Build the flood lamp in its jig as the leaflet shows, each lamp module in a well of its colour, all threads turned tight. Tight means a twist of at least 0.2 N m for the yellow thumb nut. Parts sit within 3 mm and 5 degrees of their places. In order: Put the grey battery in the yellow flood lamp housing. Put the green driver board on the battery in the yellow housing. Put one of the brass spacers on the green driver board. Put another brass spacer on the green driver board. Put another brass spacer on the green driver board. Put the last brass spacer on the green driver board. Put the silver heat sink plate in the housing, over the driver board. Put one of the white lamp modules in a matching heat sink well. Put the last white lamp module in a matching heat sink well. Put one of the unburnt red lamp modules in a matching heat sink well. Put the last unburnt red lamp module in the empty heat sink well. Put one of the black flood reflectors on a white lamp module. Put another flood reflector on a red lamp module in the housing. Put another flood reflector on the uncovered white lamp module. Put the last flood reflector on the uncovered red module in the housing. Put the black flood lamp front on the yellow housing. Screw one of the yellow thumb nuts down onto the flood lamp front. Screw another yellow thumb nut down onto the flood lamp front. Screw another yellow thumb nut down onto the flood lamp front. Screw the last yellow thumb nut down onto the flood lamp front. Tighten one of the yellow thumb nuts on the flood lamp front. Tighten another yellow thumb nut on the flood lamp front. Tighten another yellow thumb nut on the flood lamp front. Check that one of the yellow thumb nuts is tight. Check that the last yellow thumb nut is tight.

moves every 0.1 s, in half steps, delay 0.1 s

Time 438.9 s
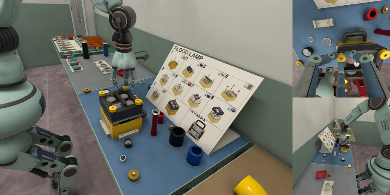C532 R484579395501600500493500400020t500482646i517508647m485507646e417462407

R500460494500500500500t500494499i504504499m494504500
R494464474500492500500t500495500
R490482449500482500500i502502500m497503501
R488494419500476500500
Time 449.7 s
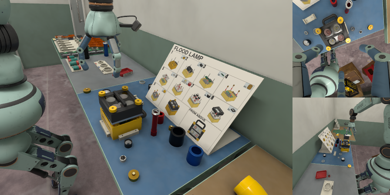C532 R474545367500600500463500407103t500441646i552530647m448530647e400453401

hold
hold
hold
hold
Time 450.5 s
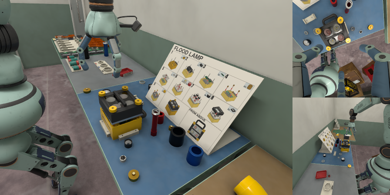C532 R474545367500600500463500407104t500441646i552530647m448530647e400453401

done
